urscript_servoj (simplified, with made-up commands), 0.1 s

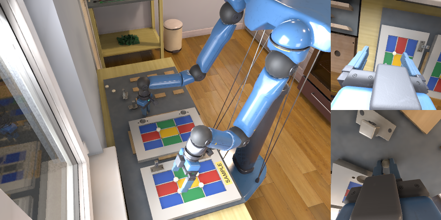R joints -3 19 80 0 -98 50, 550 -194 26, 0 0 -100, -73 -68 0, 22. L joints 22 18 118 1 -113 -22, 528 398 238, 37 14 -92, 3 -99 -14, 94. Torso joints 730. Base. Camera 701 870 1152, -17 -67 -72, -96 26 -1
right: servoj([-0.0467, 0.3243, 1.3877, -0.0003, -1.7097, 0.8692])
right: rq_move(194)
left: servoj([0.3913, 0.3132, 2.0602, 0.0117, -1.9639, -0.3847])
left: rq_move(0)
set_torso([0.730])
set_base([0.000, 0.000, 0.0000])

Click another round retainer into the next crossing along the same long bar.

right: servoj([-0.0472, 0.3236, 1.4038, -0.0003, -1.7250, 0.8698])
right: rq_move(254)
